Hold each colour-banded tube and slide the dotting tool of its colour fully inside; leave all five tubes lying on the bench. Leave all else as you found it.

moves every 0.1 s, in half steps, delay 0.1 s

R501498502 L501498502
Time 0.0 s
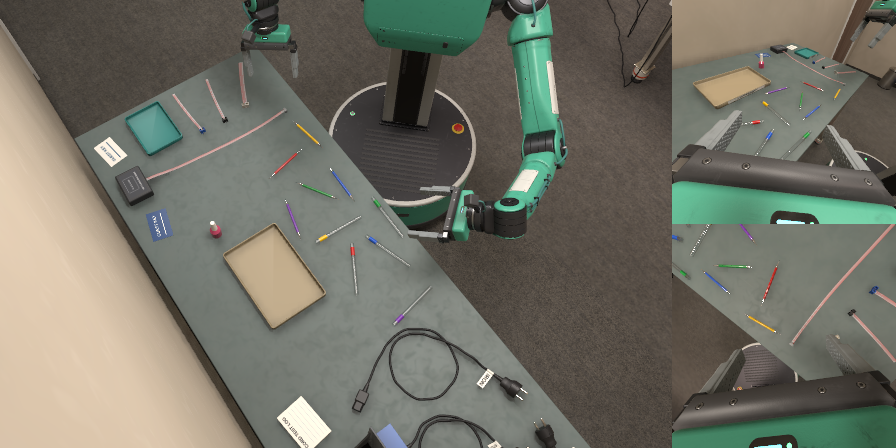C564 R460820519507594467402512513110e404783614 L546823421411538526529502596110e638845478

R503498500
R502496493494504499500
R498490478488508497500
R498484463481512495500
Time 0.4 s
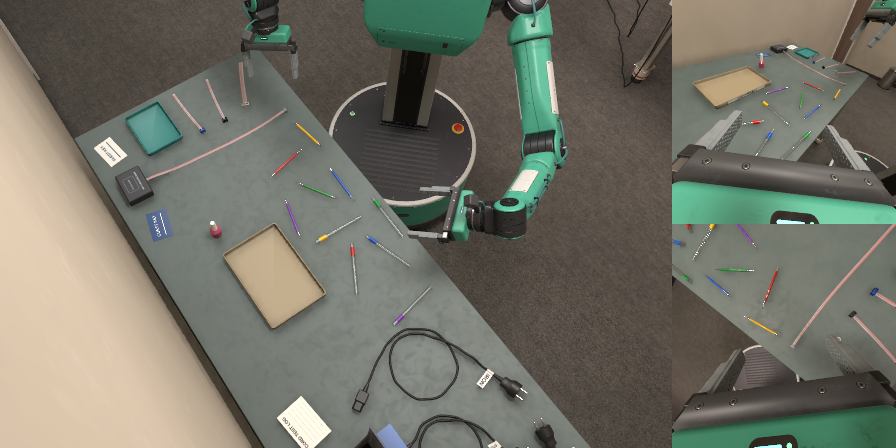C564 R460820518507593464402513515110e404783614 L546823421411538526529502596110e638845478

R497476448474516493500e493518485 L504498502
R497466436466518489500e495520484
R497456426459520484500e495522484
R498442417452520482500
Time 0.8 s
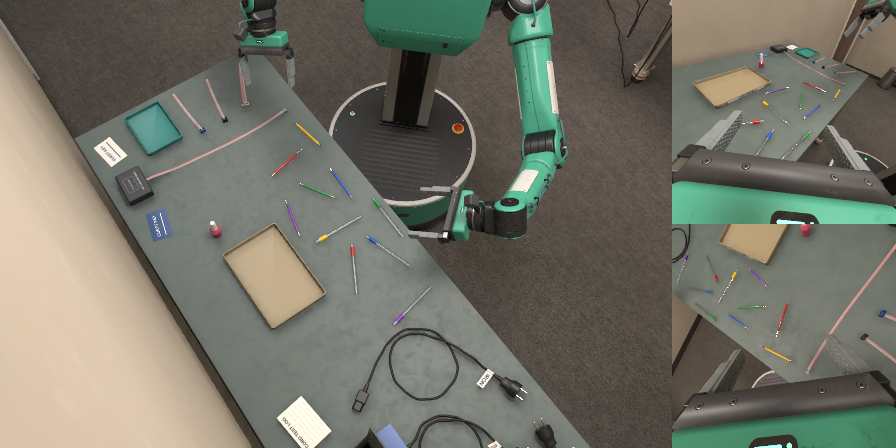C564 R458813503508580441407527524110e403787611 L546823421411538526529502596110e638845478

R500426413447520478500
R505412414440516473500e494518479
R512398419438510470500e493522475
R521386430437500469500e492520473
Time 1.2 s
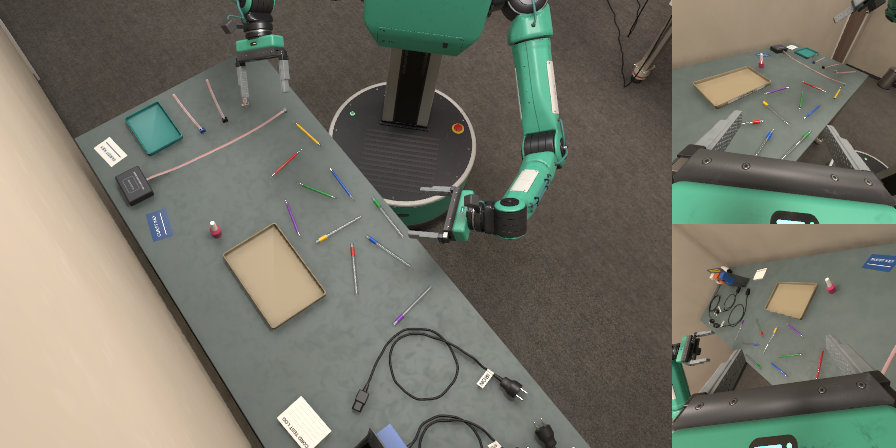C564 R459795484511547412417553518110e402791607 L546823421411538526529502596110e638845478

R533378445435492467500e493516472
R547376463437482466500e495514471
R560380483442470469500
R574390503447458476500
